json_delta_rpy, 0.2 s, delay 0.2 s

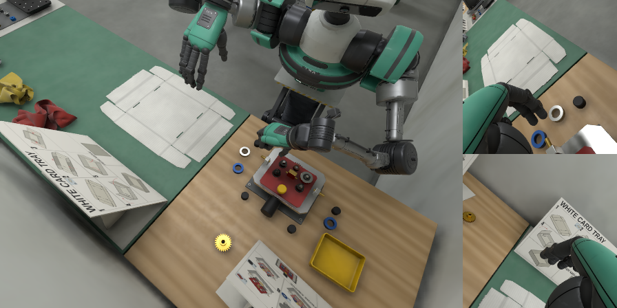R 463 -179 359, 0 0 -100, 100 0 0, 96, tips 15 -12 123, 21 106 124, 4 106 125, -13 107 122, -28 104 102. L 438 27 143, 0 0 -100, 21 98 0, 48, tips 15 -15 124, 24 -78 125, 6 -78 125, -10 -41 66, -21 -39 59. Base. Camera 833 103 766, -42 -24 -87, -54 84 3

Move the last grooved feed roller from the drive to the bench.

{"left": {"position": {"x": 3.2, "y": 46.5, "z": 0.1}, "rotation": {"roll": 0.0, "pitch": 0.0, "yaw": -3.9}}}
